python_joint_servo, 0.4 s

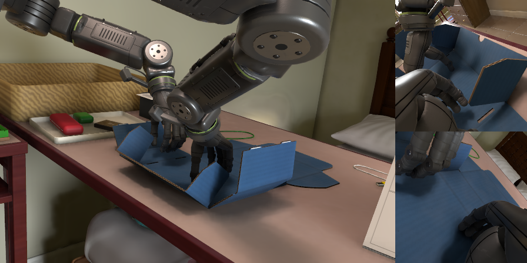R joints 76 24 -115 95 29 -47 83, 515 -19 814, 1 1 -100, 93 38 1, 61, tips 12 2 104, 17 76 106, 3 75 105, -10 77 102, -24 78 91. L joints 61 37 -83 77 107 -61 -63, 490 110 842, -14 1 -99, 4 100 0, 31, tips 13 -17 104, 18 -61 105, 3 -61 105, -10 -61 102, -24 -63 92. Torso joints 761. Base. Camera -1 -614 1124, 61 74 -27, 79 -61 10
right.servo_j([1.325, 0.414, -2.012, 1.649, 0.501, -0.817, 1.453])
right.gripper.move(0.061)
right.move_thumb(0.012, 0.002, 0.104)
right.move_index(0.017, 0.076, 0.106)
right.move_middle(0.003, 0.075, 0.105)
right.move_ring(-0.010, 0.077, 0.102)
right.move_little(-0.024, 0.078, 0.091)
left.servo_j([1.071, 0.640, -1.441, 1.348, 1.872, -1.063, -1.091])
left.gripper.move(0.031)
left.move_thumb(0.013, -0.017, 0.104)
left.move_index(0.018, -0.061, 0.105)
left.move_middle(0.003, -0.061, 0.105)
left.move_ring(-0.010, -0.061, 0.102)
left.move_little(-0.024, -0.063, 0.092)
torso.move(0.761)
base.move(0.000, 0.000, 0.000)

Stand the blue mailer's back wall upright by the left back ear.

right.servo_j([1.310, 0.405, -2.020, 1.626, 0.500, -0.805, 1.450])
right.gripper.move(0.060)
right.move_thumb(0.013, 0.003, 0.104)
right.move_little(-0.023, 0.078, 0.091)
left.servo_j([1.115, 0.571, -1.395, 1.188, 1.881, -1.110, -1.189])
left.move_thumb(0.013, -0.018, 0.105)
left.move_middle(0.003, -0.060, 0.105)
left.move_little(-0.024, -0.062, 0.092)
